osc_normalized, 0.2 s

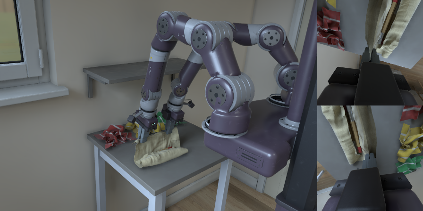R 451 30 876, 22 -1 -98, 98 -4 22, 2. L 458 174 877, 21 0 -98, -98 4 -21, 9. Base. Camera -332 803 1407, 70 -63 -35, -66 -75 5

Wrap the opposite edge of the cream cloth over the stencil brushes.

[-0.034, 0.001, 0.019, 0.001, -0.018, 0.001, 1.00, -0.036, 0.003, 0.019, 0.000, -0.008, -0.003, 1.00, 0.000, 0.000, 0.000]
